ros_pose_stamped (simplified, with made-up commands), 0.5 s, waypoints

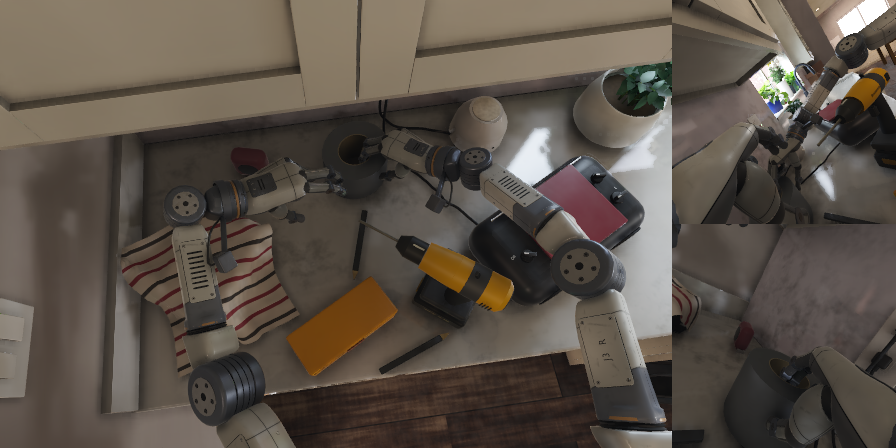R 675 -53 995, 26 45 -86, 70 52 49, 35, tips 14 18 124, 24 70 125, 6 66 124, -10 43 56, -22 42 51. L 566 86 1132, -1 -56 -83, -15 82 -55, 79, tips 15 0 124, 24 -94 126, 6 -94 125, -10 -40 66, -21 -39 59. Camera 258 119 1833, 35 -7 -93, -27 -96 -3
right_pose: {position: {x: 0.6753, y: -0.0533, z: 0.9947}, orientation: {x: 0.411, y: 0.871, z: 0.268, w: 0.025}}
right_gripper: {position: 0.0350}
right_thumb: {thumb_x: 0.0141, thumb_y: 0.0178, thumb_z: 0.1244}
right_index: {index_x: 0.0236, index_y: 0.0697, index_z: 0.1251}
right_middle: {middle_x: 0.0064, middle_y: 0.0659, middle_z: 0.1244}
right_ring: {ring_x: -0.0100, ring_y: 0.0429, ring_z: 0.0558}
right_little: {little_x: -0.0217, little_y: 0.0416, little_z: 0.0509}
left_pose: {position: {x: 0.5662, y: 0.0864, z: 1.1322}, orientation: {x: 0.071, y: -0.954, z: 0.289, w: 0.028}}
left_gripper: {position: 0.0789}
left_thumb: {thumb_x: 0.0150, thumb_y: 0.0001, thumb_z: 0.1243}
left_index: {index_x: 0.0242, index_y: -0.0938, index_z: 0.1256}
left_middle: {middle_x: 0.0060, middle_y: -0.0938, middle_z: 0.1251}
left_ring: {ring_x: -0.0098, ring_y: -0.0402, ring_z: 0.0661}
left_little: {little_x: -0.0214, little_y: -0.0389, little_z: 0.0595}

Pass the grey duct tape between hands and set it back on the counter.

right_pose: {position: {x: 0.6754, y: -0.0531, z: 1.0005}, orientation: {x: 0.410, y: 0.871, z: 0.269, w: 0.026}}
right_gripper: {position: 0.0628}
right_thumb: {thumb_x: 0.0145, thumb_y: 0.0006, thumb_z: 0.1240}
right_index: {index_x: 0.0237, index_y: 0.0877, index_z: 0.1252}
right_middle: {middle_x: 0.0065, middle_y: 0.0873, middle_z: 0.1246}
right_ring: {ring_x: -0.0100, ring_y: 0.0409, ring_z: 0.0583}
right_little: {little_x: -0.0212, little_y: 0.0395, little_z: 0.0529}
left_pose: {position: {x: 0.5660, y: 0.0865, z: 1.1323}, orientation: {x: 0.071, y: -0.954, z: 0.289, w: 0.028}}
left_gripper: {position: 0.0792}
left_thumb: {thumb_x: 0.0151, thumb_y: 0.0005, thumb_z: 0.1242}
left_middle: {middle_x: 0.0060, middle_y: -0.0940, middle_z: 0.1255}
left_ring: {ring_x: -0.0098, ring_y: -0.0401, ring_z: 0.0659}
left_little: {little_x: -0.0212, little_y: -0.0389, little_z: 0.0595}
